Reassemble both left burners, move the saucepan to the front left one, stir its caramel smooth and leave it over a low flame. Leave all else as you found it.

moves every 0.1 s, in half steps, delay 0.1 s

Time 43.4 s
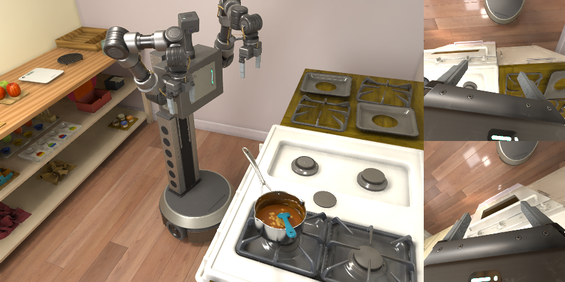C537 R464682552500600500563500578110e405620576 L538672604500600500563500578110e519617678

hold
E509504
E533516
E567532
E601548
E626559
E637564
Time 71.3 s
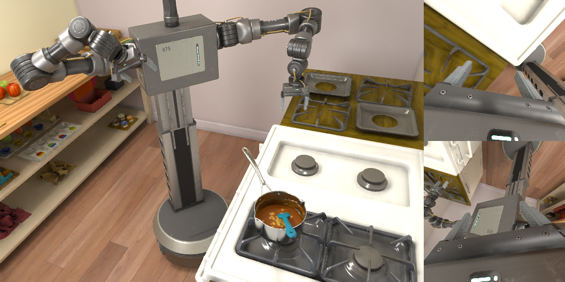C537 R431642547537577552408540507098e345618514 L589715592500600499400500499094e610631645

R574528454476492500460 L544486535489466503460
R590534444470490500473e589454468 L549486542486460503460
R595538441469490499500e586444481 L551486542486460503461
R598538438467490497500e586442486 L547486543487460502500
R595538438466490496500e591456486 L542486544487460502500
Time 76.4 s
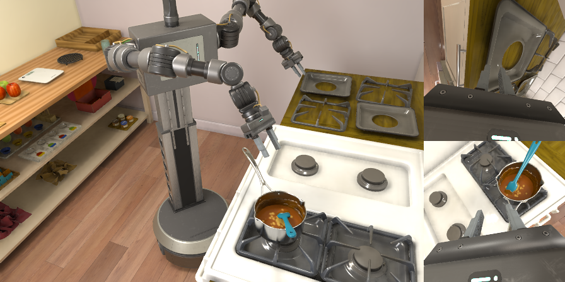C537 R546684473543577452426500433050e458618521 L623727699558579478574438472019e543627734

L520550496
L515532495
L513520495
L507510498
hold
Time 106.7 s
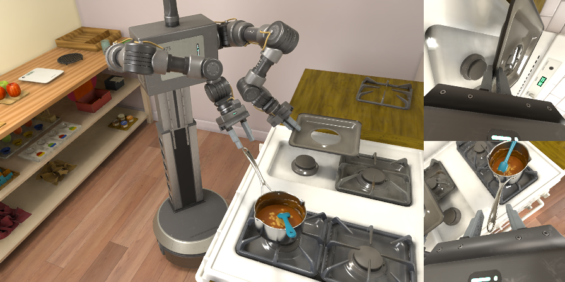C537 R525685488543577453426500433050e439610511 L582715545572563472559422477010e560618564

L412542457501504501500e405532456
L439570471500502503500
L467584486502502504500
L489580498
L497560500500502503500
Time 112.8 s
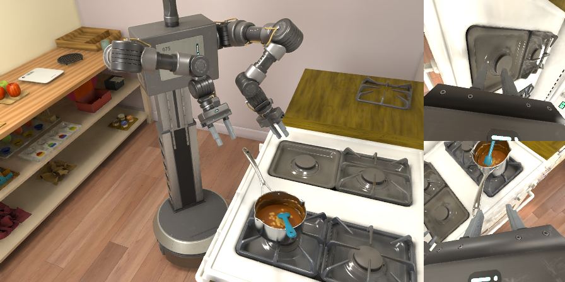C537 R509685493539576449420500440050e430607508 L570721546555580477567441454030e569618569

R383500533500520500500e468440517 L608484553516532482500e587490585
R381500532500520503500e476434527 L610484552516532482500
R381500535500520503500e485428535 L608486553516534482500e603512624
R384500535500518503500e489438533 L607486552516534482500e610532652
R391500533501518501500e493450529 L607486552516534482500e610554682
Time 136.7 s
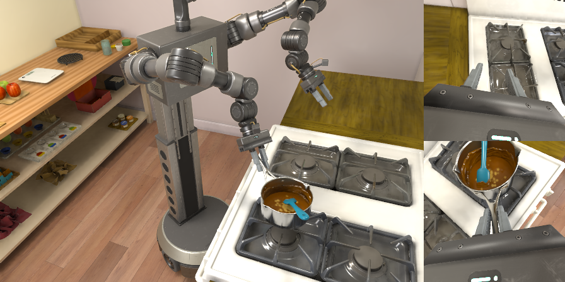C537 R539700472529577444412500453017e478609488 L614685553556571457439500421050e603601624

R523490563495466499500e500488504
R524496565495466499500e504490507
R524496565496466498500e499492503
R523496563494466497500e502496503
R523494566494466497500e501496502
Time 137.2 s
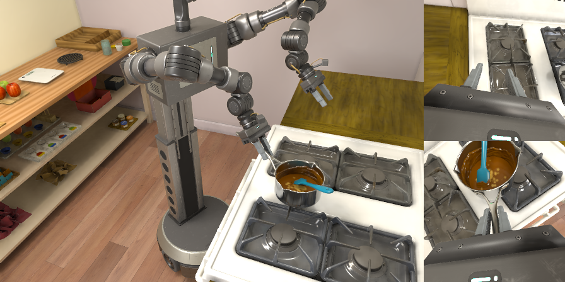C537 R545699487544578455429500429017e477607489 L614685553556571457439500421050e603601624

R523494566494466497500e503498501
R521494567496466498500e503500501
R523494566495466496500e503500501
R520496565495466496500e502502499
R523494566495466496500e502502499
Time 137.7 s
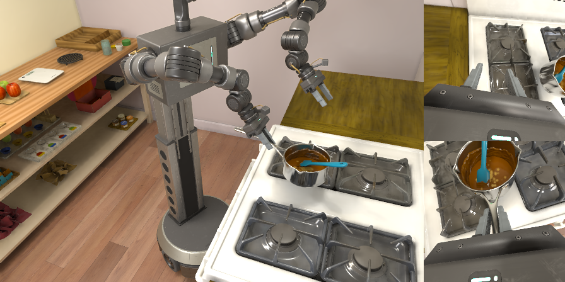C537 R551699502555578470454499411017e477607488 L614685553556571457439500421050e603600624

R522494568497464495500e501506497
R521494567497466495500e501504497
R518498566497466495500e503508498
R519502563497468495500e505512497
R516510555499472494500e507522496
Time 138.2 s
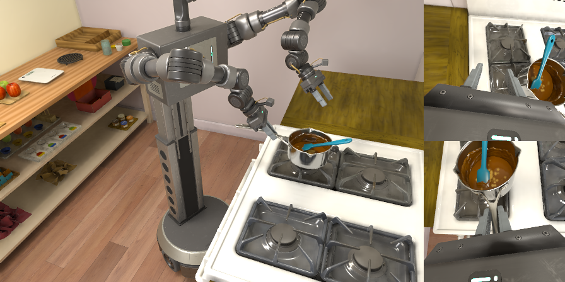C537 R555699517560579486480498402017e478609489 L614685553556571457439500421050e603600624

R513516541499480494500e506522494
R507514524499488494500e503520494
R504506511e501514495
Re496506493
Re494504494
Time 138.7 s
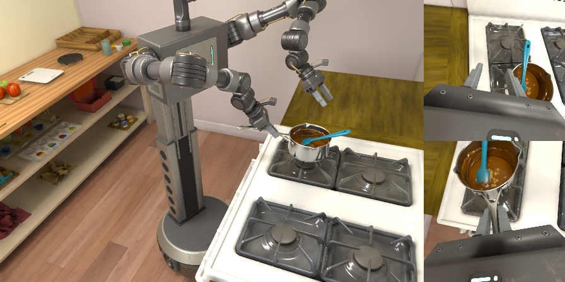C537 R558703525561579496496498400017e481613489 L614685553556571457439500421050e603600624

R497494502499500491500e490500492
R498494501501500490500
hold
R500496500503500494500
hold
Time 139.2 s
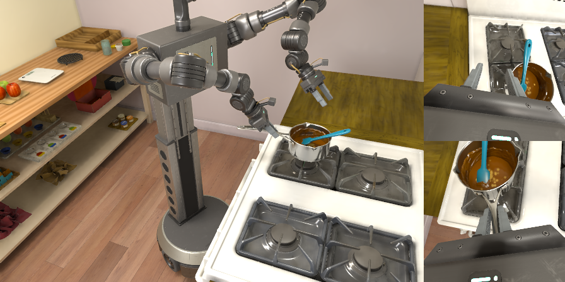C537 R558703525563578496496499400017e480613489 L614685553556571457439500421050e603600624

R499494503502500492500
hold
hold
hold
hold
hold
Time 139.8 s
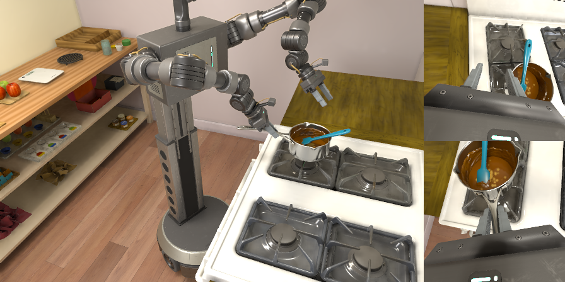C537 R558703526563578497496500400017e480614488 L614685553556571457439500421050e603601624

R501492502
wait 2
R498494501
hold
R498496501 L497500499
R498508501 L496502489501498502500
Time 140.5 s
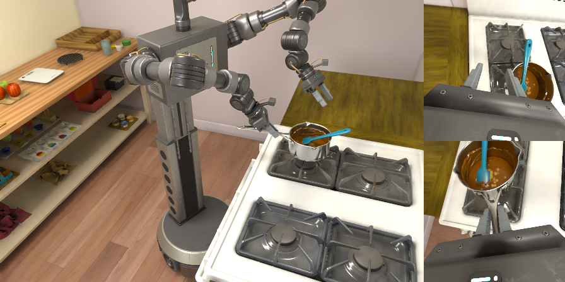C537 R558703526563578497496500400017e480614488 L614685553556571457439500421050e603600624

R498520501 L494506474503494505500
R498526501500500496500 L490510448505490509500
R499520498 L488516426507486512500
R499514498 L485520409508482514500
R500514500500500500513 L483522405508480514500
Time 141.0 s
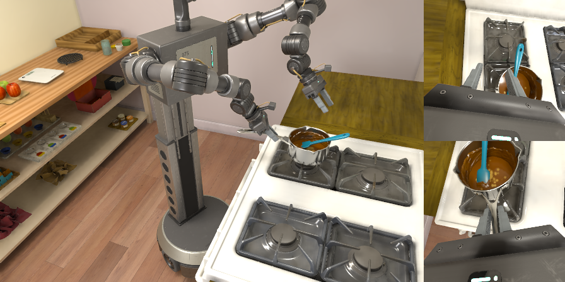C537 R558708526562578497496500400017e481618488 L613687545555575463444500417050e600601614

L482520406508482514500
L483518417507484512500
L489514439506488510500
L492510458504492507500
L497504479
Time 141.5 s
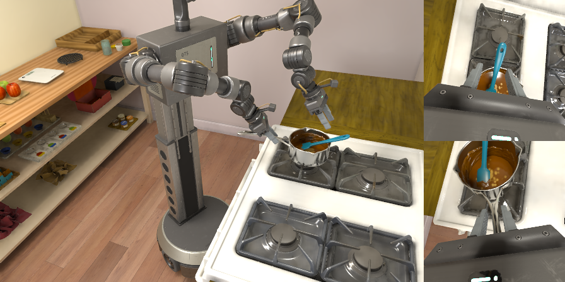C537 R558709526562578497496500400030e482619488 L609692523550583476457500410050e591606592

hold
hold
L501498502
hold
hold
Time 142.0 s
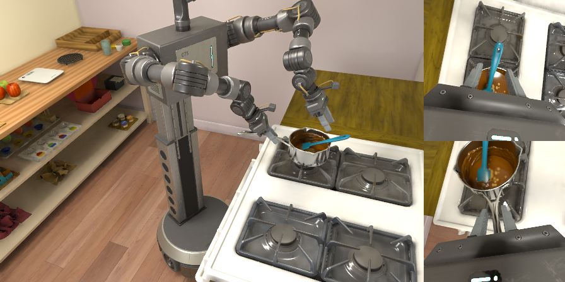C537 R558709526562578497496500400030e482619488 L609693522550584477458500409050e589607589

hold
hold
hold
R498502501
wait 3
R490484499500500500514 L509510495500498500490e497502495
R479464501e482464497 L517522490
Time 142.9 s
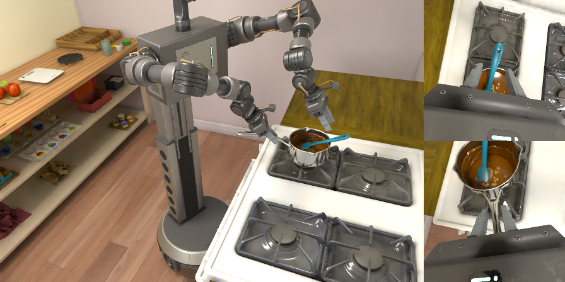C537 R558710526562578497496500400030e482619488 L609693521550584477458500409050e589607589

R465436500501500497500e467438496 L526536485500496500500
R454418501 L528542484
R447404501 L529544485498498501500e510544489
R446406504 L525540487e515550494
R458426504 L521534492e514546496
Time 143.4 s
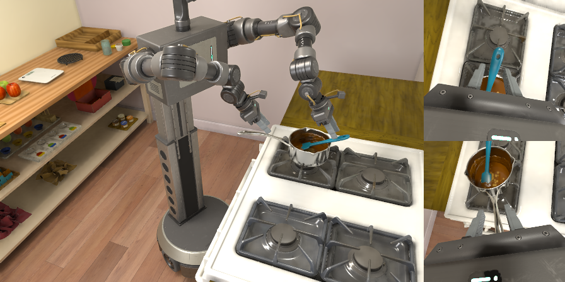C537 R550695526563578497496500400044e474605487 L615701518550584478460500408040e589614586

R472446503 L518528494500500500500
R485474502500500500500 L511518496
hold
hold
L500498500500500500474
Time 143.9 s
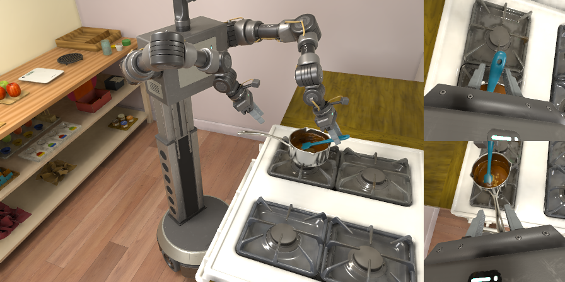C537 R543684526563577497496500400044e466595488 L618707517550584478460500408040e591620585

hold
hold
L498500501
hold
hold
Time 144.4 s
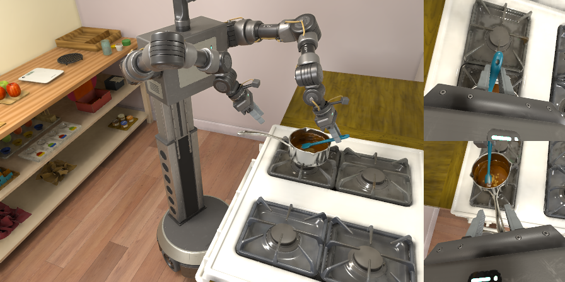C537 R543684526563577497496500400044e467596488 L618707517550584478460500408018e591620585

hold
L500500500500500500496
hold
R500498500
hold
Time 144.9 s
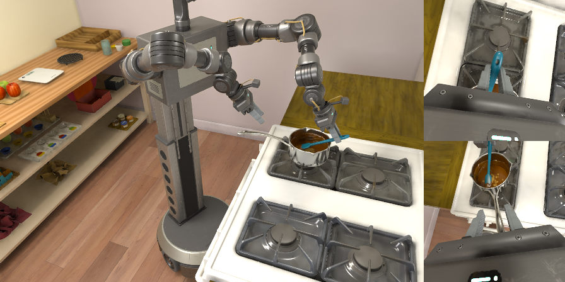C537 R543684526563577497496500400044e467596488 L618707517550584478460500408017e591620585

hold
hold
hold
L492490495496504493500
L485478490494508485500
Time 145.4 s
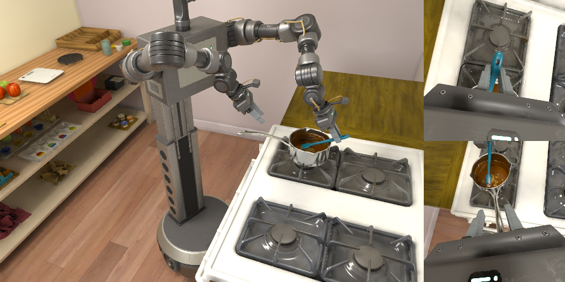C537 R543684526563577497496500400044e466595488 L618707517550584478460500408017e591620585

L475462485488514477500
L468454482485518471500
L461450481482520469500
L459452485482520469500
L459454489480520470500
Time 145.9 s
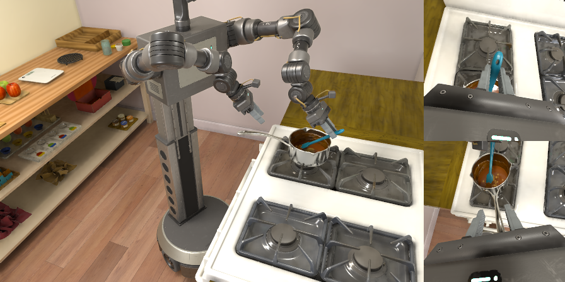C537 R543684526563577497496500400044e466595488 L611697513562569462448499414017e590615585

L457460495480522470500
L457464498478522471500e480484486
L457468502478520471500
L464474503481516476500
L475480505485512483500
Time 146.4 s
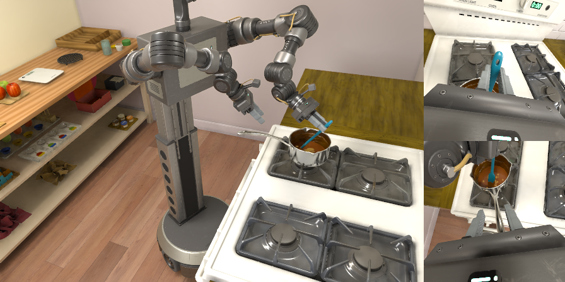C537 R543684526563578497496500400044e466596488 L601688512567545441434500425017e586611583

L508490521492506491500
L539498535e547508549
L566502526e576522581
L575502502e577534587
L565500468e551532558
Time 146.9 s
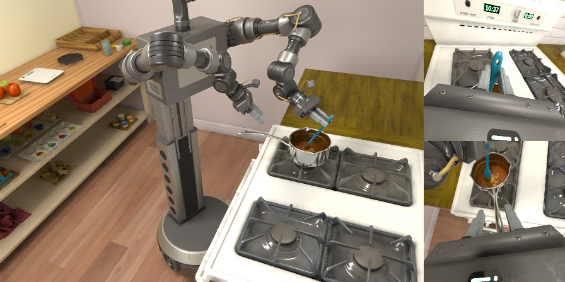C537 R543683526563577497496500400044e466595488 L605687516567538437431500427017e591613589

L541498441e524532525
L503498426e497530483
L472498426
L442498446
L430500476
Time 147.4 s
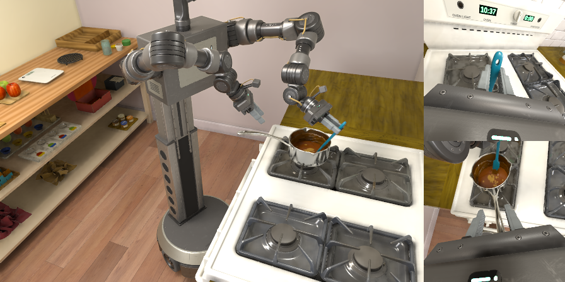C537 R543684526563577497495500400044e467595488 L612687503567538437431500427017e596621592

L428500512e468508458
L441500542e473494470
L469498562e484478489
L496498572
L530498563
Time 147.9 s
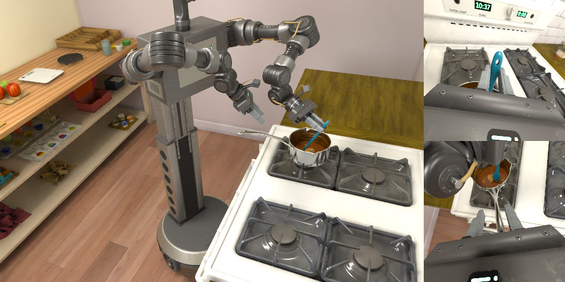C537 R543684526563577497496500400044e466595488 L599687508567538436431500428017e590621583

L556502548
L574502519
L573502489e538494561
L555498456e513494522
L527496433e491496489
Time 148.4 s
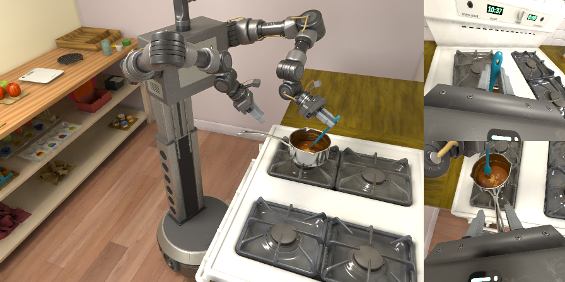C537 R544684527563577497496500400044e466595488 L611687516568538437432500427017e599620596

L490496424e474504460
L460498433
L436498459
L428500489
L434500525e473504467
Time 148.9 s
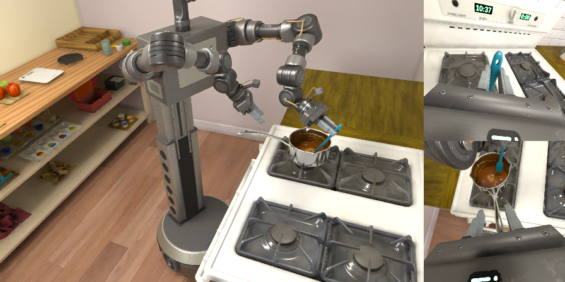C537 R543684526563577497495500400044e466595488 L607687501567538437431500427017e593621588

L449500551e473482474
L480498568e484466493
L510498571e513480522
L542500559
L565502538
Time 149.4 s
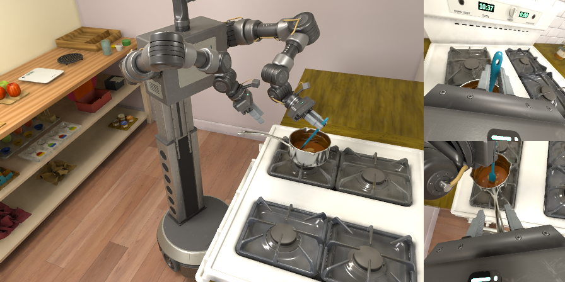C537 R543684526563577497496500400044e466595488 L600686514567538436431500428017e590618584

L575502505
L569500475
L544498444
L514496429e483498475
L476498428
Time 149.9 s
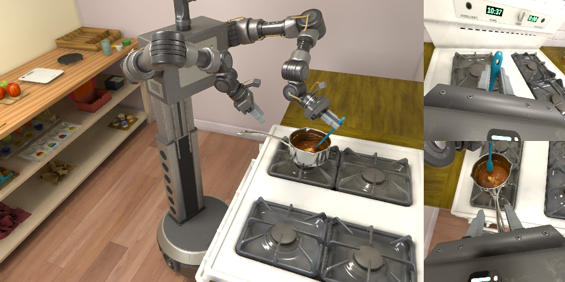C537 R544684527563578497496500400044e467595488 L615687511567538437432500427017e599619596

L451498441
L432500471
L429498502
L439500538
L459498559e492502491
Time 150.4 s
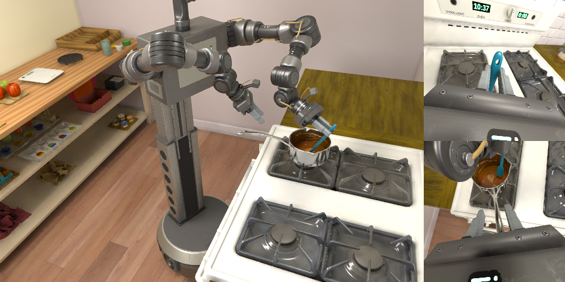C537 R543684526563577497496500400044e466595488 L602687502567538436431500427017e591622585

L491500571e510498513
L521500567e526490536
L553502550
L571502525
L572500492
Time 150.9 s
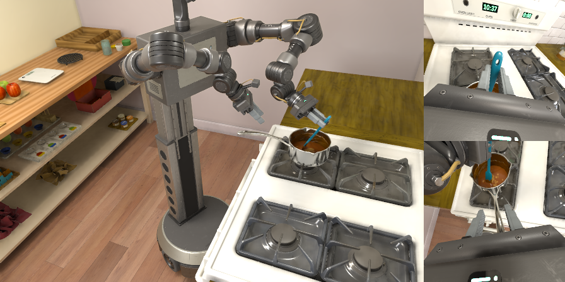C537 R543684526563577497496500400044e466595488 L602687516567538436431500427017e595621590

L560498464
L532496439
L500496426
L464498431e465506444
L443500450e461510442
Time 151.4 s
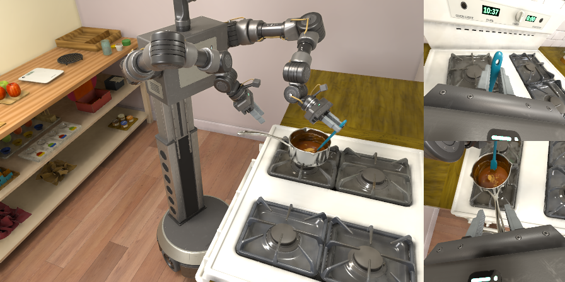C537 R544684526563578497496500400044e466595488 L614687506567538437432500427017e599622595

L429500486e465512449
L430500518e467506457
L447498548e476488475
L470498564e480468486
L505498571e497460511
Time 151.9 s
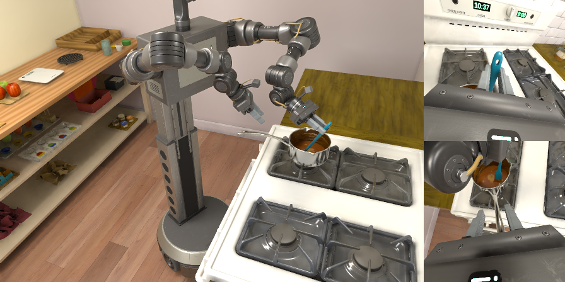C537 R543684526563577497496500400044e466595488 L599687507567538436431500428017e591623584

L535500563
L562502542
L574502515
L569500480
L553498452
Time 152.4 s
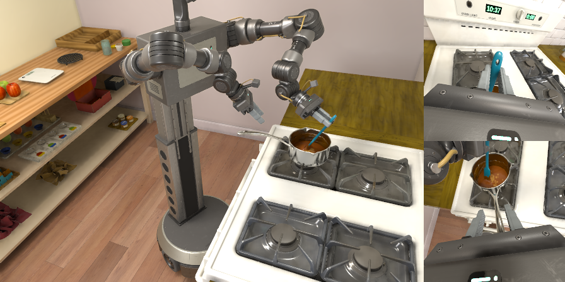C537 R543683526563577497496500400044e466595488 L608687516568538437432500427017e596618593

L518496431
L486498425
L452500438
L436498463
L430498500
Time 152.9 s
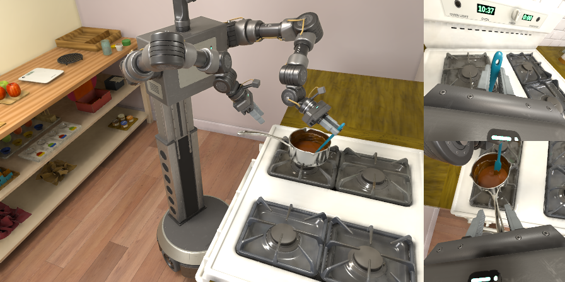C537 R543684526563577497495500400044e466595488 L609687502567538437431500427017e594620590

L434500530e471498466
L456500556e480484482
L479496566e483468491
L496498549e494474501
Le495484499
